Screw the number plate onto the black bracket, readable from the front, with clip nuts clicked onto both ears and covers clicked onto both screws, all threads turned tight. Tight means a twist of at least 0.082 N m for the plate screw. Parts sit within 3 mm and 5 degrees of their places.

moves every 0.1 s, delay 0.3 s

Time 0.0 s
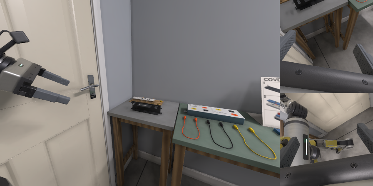C515 R549505273422557527553536577110e615530221 L441520333562554557550528418110e383543258 E538515

hold
R500499500 L500499500
R500495500e500495500 L500495500e500495500
R500491500e500490500 L500491500e500490500
R500487500e500486500 L500487500e500486500
R500483500e500483500 L500483500e500483500
R500478500e500479501 L500479500e500479501
R500475500e499476501 L500475500e500476502
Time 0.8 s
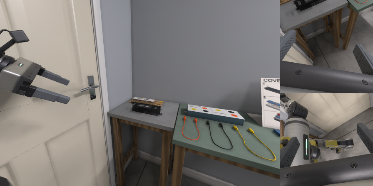C515 R549505273423557527553536577110e615529221 L441520333562554557550528418110e383542258 E538515

R500476500e499477501 L500476500e500478502
R500480500e500480501 L500479500e500480501
R500479500e500479500 L500479500e500479500
R500479500e500479500 L500479500e500479500
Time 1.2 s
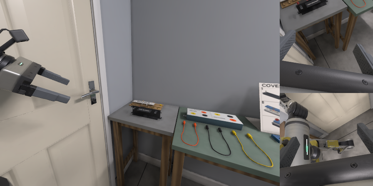C515 R549503273423557527553536577110e614528221 L441519333562554557550528418110e383541259 E538515

R500481500e500480500 L500481500e500480499
R500481500e500481500 L500480500e500480500
R500481500e500481500 L500480500e500481500
R500481500e500481500 L500481500e500481500
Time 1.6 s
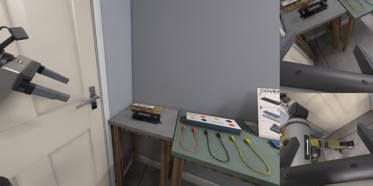C515 R549503273423557527553536577110e614528221 L441519333562554557550528418110e383541259 E538515

R500481500e500481500 L500482500e500482500
R500481500e500481500 L500482500e500482500
R500481500e500481500 L500482500e500481500
R500482500e500481500 L500481500e500481500
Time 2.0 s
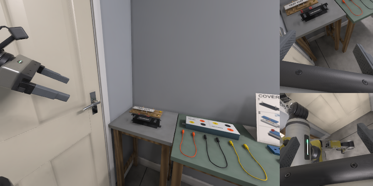C515 R549503273423557527553536577110e614528221 L441518333562554557550528418110e383541259 E538515

R500482500e500482500 L500481500e500481500
R500482500e500482500 L500482500e500482500
R500482500e500482500 L500482500e500482500
R500482500e500482500 L500482500e500482500
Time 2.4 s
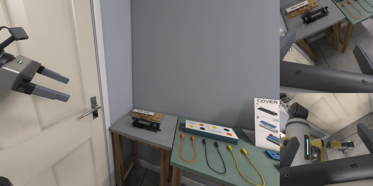C515 R549503273423557527553536577110e614528221 L441518333562554557550528418110e383541259 E538515

R500483500e500482500 L500483500e500483500
R500482500e500482500 L500482500e500482500
R500481500e500481500 L500481500e500481500
R500481500e500481500 L500481500e500481500
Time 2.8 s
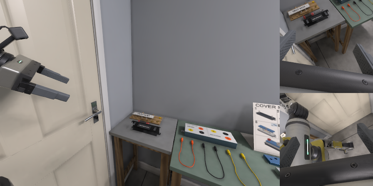C515 R549503273423557527553536577110e614528221 L441518333562554557550528418110e383541259 E538515

R500481500e500481500 L500482500e500482500
R500482500e500482500 L500482500e500482500
R500483500e500483500 L500483500e500482499
R500484500e500484500 L500484500e500483499
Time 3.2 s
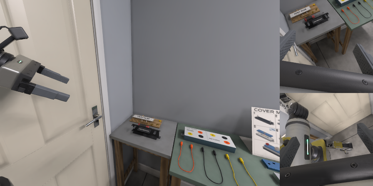C515 R549503273423557527553536577110e614528221 L441518333562554557550528418110e383541259 E538515

R500484500e500484500 L500484500e500484500
R500485500e501485499 L500485500e500485500
R500489500e502487498 L500489500e500487497
R500495500 L500494500
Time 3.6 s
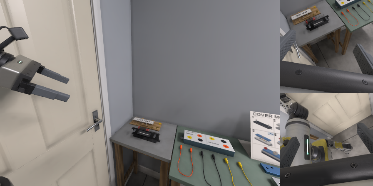C515 R549503273423557527553536577110e614528221 L441519333562554557550528418110e383541259 E538515

L500498500
hold
hold
hold
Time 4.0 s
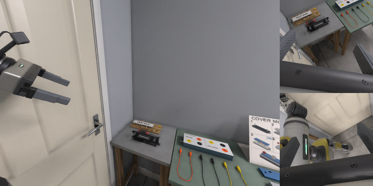C515 R549505273423557527553536577110e615531221 L441521333562554557550528418110e383544258 E538515

R504498503503501501500
R510497506506501503500
R516497508510502505500
R521497511513503506500
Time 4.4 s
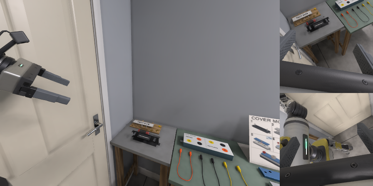C515 R549505273422556529553535577110e615531220 L441521333562554557550528418110e383543258 E538515

R527497512514505507500
R532498512515507508500
R535500512514509508500
R538503511513510508500
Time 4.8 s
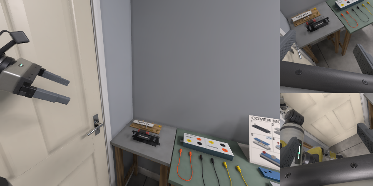C515 R558504278420543541554526580110e617538216 L441521333562554557550528418110e383543258 E538515

R541506509512512508500
R544509507511513508500
R547512504510514507500
R548516502508515507500
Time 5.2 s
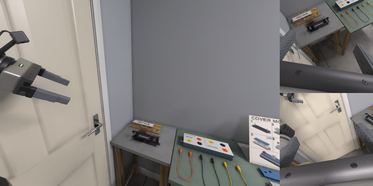C515 R575505283423523560564517575110e619550206 L441521333562554557550528418110e383543258 E538515

R548519499507516506500
R549522497506516506500
R548526494504516506500
R546528492502516505500
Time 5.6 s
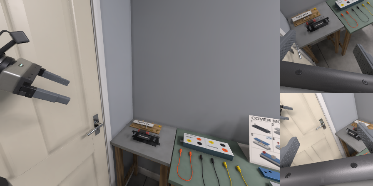C515 R596511284437506578578515561110e618560192 L441521333562554557550528418110e383543258 E538515

R544530489501516505500
R543531487500516505500
R541533484499516504500
R539535481498516503500
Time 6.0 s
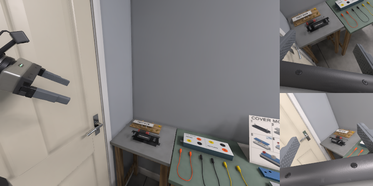C515 R616523280458498591589520542110e613566177 L441521333562554557550528418110e383543258 E538515

R536537479497516503500
R535537478496515504500
R532538475496515503500
R530539472495514503500
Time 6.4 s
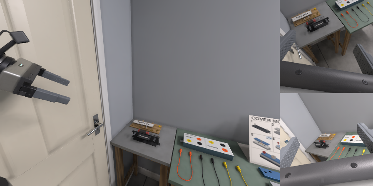C515 R634538272481499598595525519110e607569164 L441520333562554557550528418110e383543258 E538515

R527539470494514503500
R525538468494514503500
R523539467494514503500
R521538465494514503500
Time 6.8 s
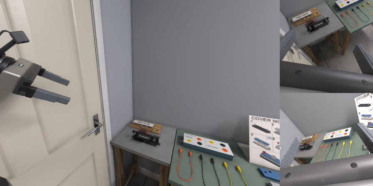C515 R647555260503505600595530496110e599574155 L441520333562554557550528418110e383543258 E538515

R518537463493513503500
R515537461492512502500
R513536459491512502500
R511535458491512502500
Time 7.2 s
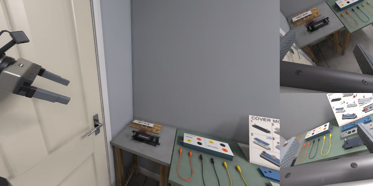C515 R656572244523515596591533473110e589578147 L441520333562554557550528418110e383543258 E538515

R509534457492512503500
R507534456492513503500
R504532454490512503500
R500529452490511502500
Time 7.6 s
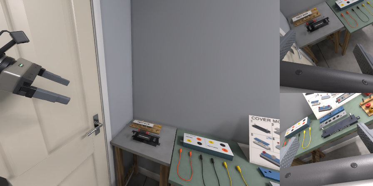C515 R661587226539528588583531453110e579580141 L441520333562554557550528418110e383543258 E538515

R498527451490511502500
R497527451490511503500e476498490
R496526450490510504500e476504495
R495525449490511504500e475509499
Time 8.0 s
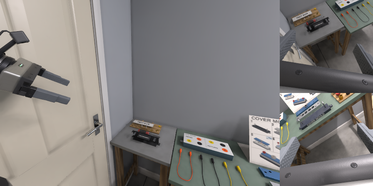C515 R662600205552541575572526435110e567578134 L441520333562554557550528418110e383543258 E538515

R491521449489510503500e473512502
R487518449489510503500e473511503
R485516448489510503500e474510504
R485515448488509503500e476506502
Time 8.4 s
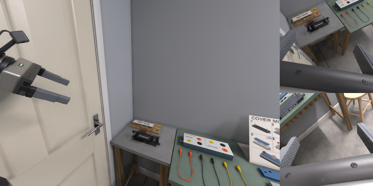C515 R659611183560555558560518422110e556581133 L441520333562554557550528418110e383543258 E538515

R485514450489508503500e480507504
R486512454490508504500e483503502
R489510465493507503500e488499500
R492507476495505502500e492501501
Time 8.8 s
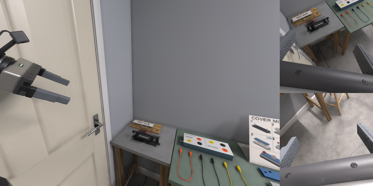C515 R653617160564566539548506412110e545585135 L441520333562554557550528418110e383543258 E538515

R496503487e496503503
R499501496e499502502
R500500500
hold
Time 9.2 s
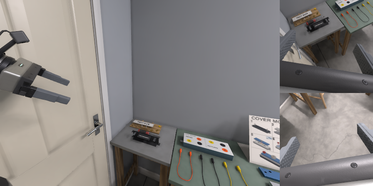C515 R649620149565570529541500409110e542585135 L441520333562554557550528418110e383543258 E538515

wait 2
B503500500
B512500500
B525500500
B537500500
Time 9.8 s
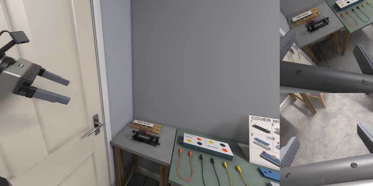C515 R649620149565570529541500409110e542586136 L441521333562554557550528418110e383543258 E538515

B548500500
B556500500
B561500500
B562500499
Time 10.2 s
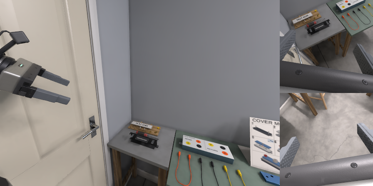C515 R649620149565570529541500409110e543586138 L441521333562554557550528418110e385543260 E538515

B562500499
B558500500
B552500500
B542500500
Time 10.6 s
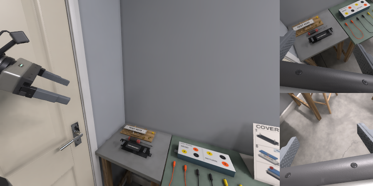C515 R649620149565570529541500409110e544586138 L441521333562554557550528418110e385543261 E538515

B532500500
R499500499500500500500 B519500500
B507500500
B500500504
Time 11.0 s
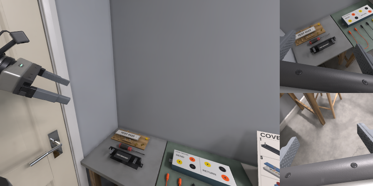C515 R649620148565571529541500409110e542586136 L441521333562554557550528418110e383543259 E538515

B499500511
B500500519
B501500527
R501500501 B501500534
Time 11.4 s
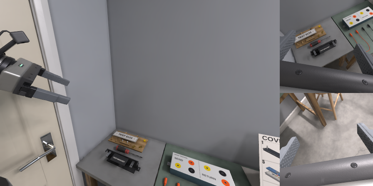C515 R649620149565571529541500409110e542586136 L441521333562554557550528418110e383543257 E538515

L499500499 B501500540
B501500547
B500500553
B500500559
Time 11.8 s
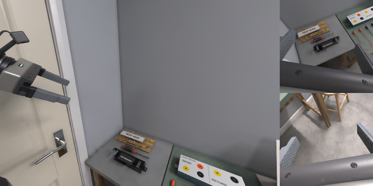C515 R649620149565571529541500409110e543586136 L441521333562554557550528418110e382543256 E538515

R500499500 B501500564
R500500501 B501500568
L500500500 B501500572
B500500576
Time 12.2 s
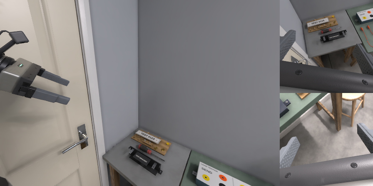C515 R649620149565571529541500409110e544586137 L441521332562554557550528418110e382543255 E538515

R500499500 B500500579
B501500581
B501500582
B501500583
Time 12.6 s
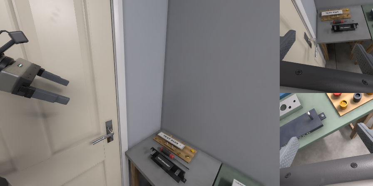C515 R649620149565571529541500409110e545586137 L441521332562554557550528418110e382544254 E538515

B501500583
B501500583
B500500582
B500500579
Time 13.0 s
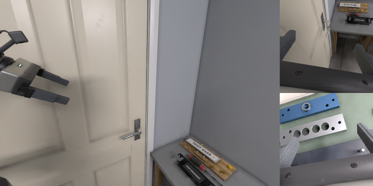C515 R649620149565571529541500409110e545586137 L441521332562554557550528418110e382544254 E538515

B501500576
B501500573
B501500570
B500500565
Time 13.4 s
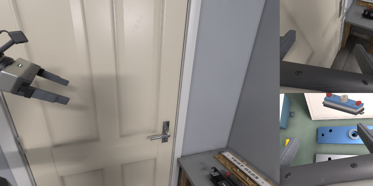C515 R649620149565571529541500409110e545586137 L441521332562554557550528418110e382544255 E538515

B500500559
B501500554
B501500548
R500500499 B500500542
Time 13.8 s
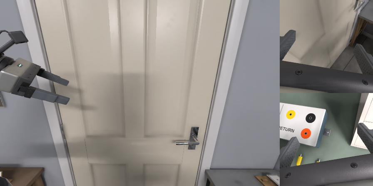C515 R649620149564571529541500409110e544586137 L441521332562554557550528418110e382544255 E538515

B500500535
R499500499 L500500500 B500500527
B500500520
L501500501 B500500513
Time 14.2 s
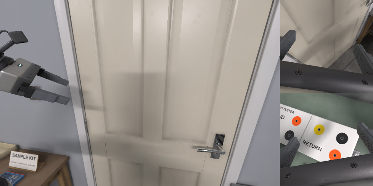C515 R649620149565571529541500409110e543586136 L441521332562554557550528418110e382544256 E538515

R499500499 L501500500 B501500506
B507500507
B519501518
R502500502 B533501532
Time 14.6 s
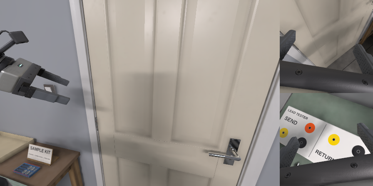C515 R649620149565571529541500409110e542586136 L441521332562554557550528418110e383543258 E538515

L501501503 B546502543
B555502551
B559503556
R500500501 B560503557
